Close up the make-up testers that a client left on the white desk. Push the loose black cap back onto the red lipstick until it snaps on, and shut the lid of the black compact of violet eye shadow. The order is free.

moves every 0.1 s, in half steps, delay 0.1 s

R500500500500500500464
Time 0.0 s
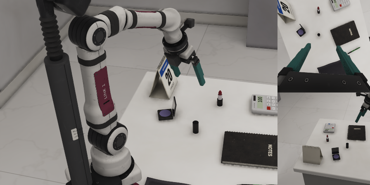C535 R524697543525593527575498434080

R502506501500498500500
R502514504500494500500
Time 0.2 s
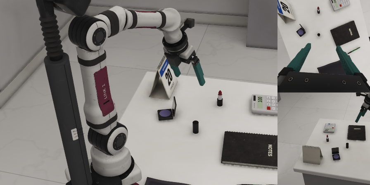C535 R524697544525593527575498434072

R505526506503486500500
R507542510503476500500
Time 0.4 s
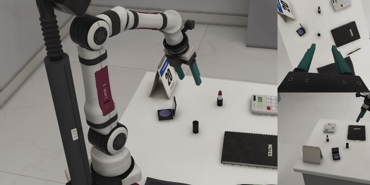C535 R524699544524593528577499437045

R510556513503470500500
R511564516503466500500
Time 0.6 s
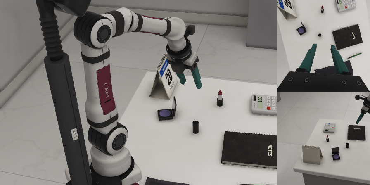C535 R525705545521593531583499445044

R511566516506466499500
R511566516506466499500
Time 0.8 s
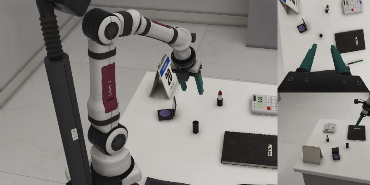C535 R526712547517592534590500456044

R512568514504464498500
R511568516504464498500
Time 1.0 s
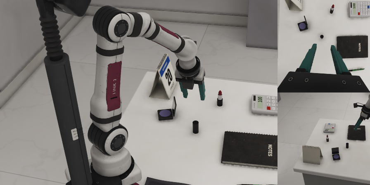C535 R528719549512592538595500469044

R511566516506464499500
R511566516506464499500
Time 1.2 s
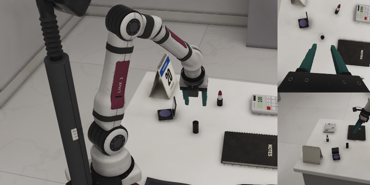C535 R529727551507591541598500482044

R510564513503466500500
R509558512503470500500
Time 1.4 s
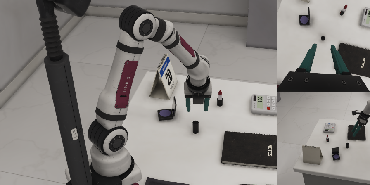C535 R530734552502590543600500495044

R507546510504476498500
R505530506504484498500
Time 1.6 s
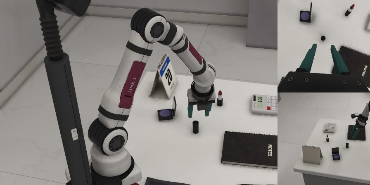C535 R531740553497590543600501506044

R502514504501492498500
R500504503500498500500
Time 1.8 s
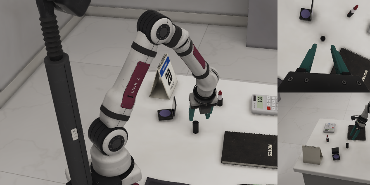C535 R532743554495590544599500511044

R500500500
hold
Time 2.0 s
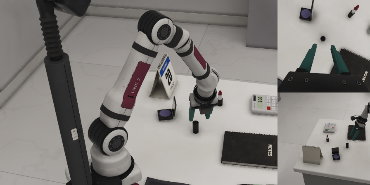C535 R532743554495590544599500512044

hold
R499504504
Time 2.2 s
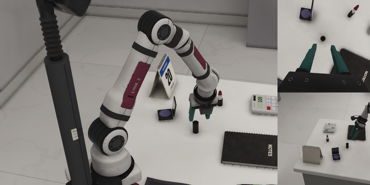C535 R532743554495590544599500512044

R497512508
R495524514
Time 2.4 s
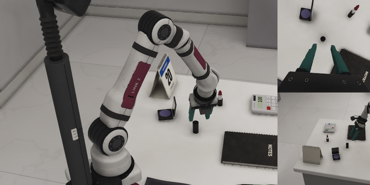C535 R531744555495590544599500511044

R493538522
R494546528
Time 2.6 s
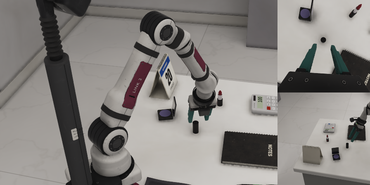C535 R531747556495590544599500511044

R495548526
R496544522
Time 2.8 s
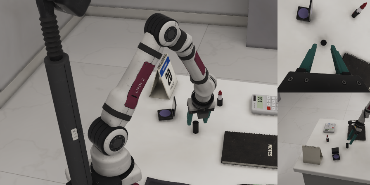C535 R530753560495590544599500512044

R500534517
R498526513
